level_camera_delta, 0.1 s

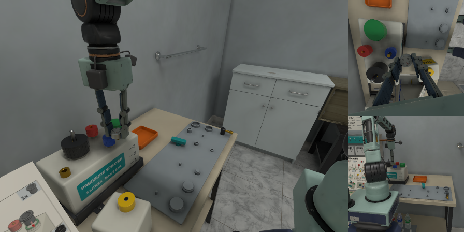R -146 249 380, 1 100 -1, 98 -1 -20, 32. Base. Camera 1232, 2 47 88, 100 -3 0

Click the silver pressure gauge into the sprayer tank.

R456483463500501501489 B500500500
